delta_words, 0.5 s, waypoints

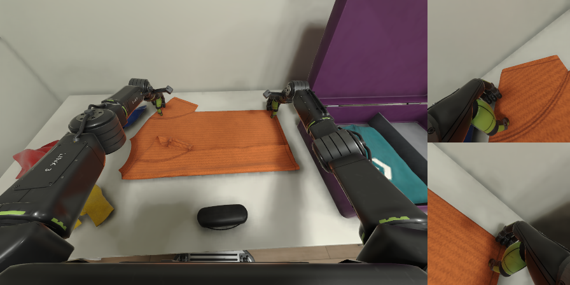R 288 545 621, 1 100 0, -6 0 100, 40, tips 15 19 125, 21 74 125, 4 74 125, -13 74 122, -28 77 110. L -266 545 640, 1 100 0, 6 0 -100, 45, tips 15 -17 124, 21 -77 125, 4 -77 125, -12 -78 121, -27 -80 109. Base. Head 0 52. Camera 560, 0 79 62, 100 0 0

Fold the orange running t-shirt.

R down 5 near 1 tipaway 0 close 2t499502500i500497500m501497500r500497500l500498500 L down 3 near 1 tipaway 0 open 1t500499501i500502500m500502500r500502500l500502500 B500500500 E499500
